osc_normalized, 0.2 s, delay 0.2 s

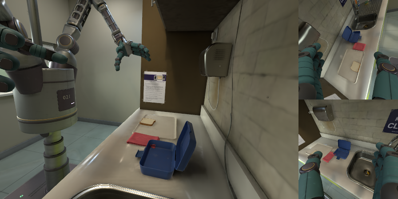R 586 -513 422, 83 44 -35, 44 -89 -7, 202, tips 0 -119 232, 37 116 235, 0 116 235, -37 116 235. L 577 167 455, 56 -62 -55, -83 -36 -44, 202, tips 0 118 232, 37 -116 235, 0 -116 235, -37 -116 235. Camera 907 -775 409, -20 95 -22, 98 21 4

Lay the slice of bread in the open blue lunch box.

[0.003, 0.000, -0.001, 0.000, 0.000, 0.000, -1.00, 0.000, 0.000, 0.000, 0.000, 0.000, 0.000, 0.000, 0.000, 0.000, 0.000, 0.000, 0.000, 0.032, 0.010, -0.278, 0.181, 0.105, -0.042, -0.71, 0.000, -0.023, 0.001, 0.000, 0.051, 0.001, 0.000, 0.051, 0.001, 0.000, 0.051, 0.001]
